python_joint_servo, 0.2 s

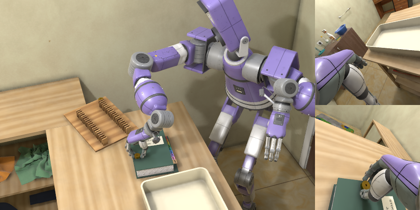R joints 134 26 -109 86 72 -100 129, 600 -181 67, 0 0 -100, 32 -95 0, 22, tips 16 27 124, 24 64 126, 6 64 125, -10 43 56. L joints 91 77 -25 137 74 -103 62, 421 299 204, 0 0 -100, -97 -25 0, 96, tips 15 12 123, 21 -106 124, 4 -106 125, -13 -107 122. Torso joints 315. Base. Camera 1642 659 1378, -64 -45 -62, -55 83 -4
right.servo_j([2.340, 0.460, -1.905, 1.502, 1.248, -1.747, 2.253])
right.gripper.move(0.022)
right.move_thumb(0.016, 0.027, 0.124)
right.move_index(0.024, 0.064, 0.126)
right.move_middle(0.006, 0.064, 0.125)
right.move_ring(-0.010, 0.043, 0.056)
left.servo_j([1.583, 1.338, -0.430, 2.384, 1.286, -1.803, 1.077])
left.gripper.move(0.096)
left.move_thumb(0.015, 0.012, 0.123)
left.move_index(0.021, -0.106, 0.124)
left.move_middle(0.004, -0.106, 0.125)
left.move_ring(-0.013, -0.107, 0.122)
torso.move(0.315)
base.move(0.000, 0.000, 0.000)

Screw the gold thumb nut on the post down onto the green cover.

right.servo_j([2.363, 0.586, -1.917, 1.686, 1.116, -1.564, 1.981])
right.gripper.move(0.031)
right.move_thumb(0.015, 0.022, 0.124)
right.move_index(0.024, 0.072, 0.126)
right.move_middle(0.006, 0.070, 0.125)
right.move_ring(-0.010, 0.041, 0.060)
left.servo_j([1.577, 1.341, -0.434, 2.386, 1.281, -1.797, 1.079])
torso.move(0.318)
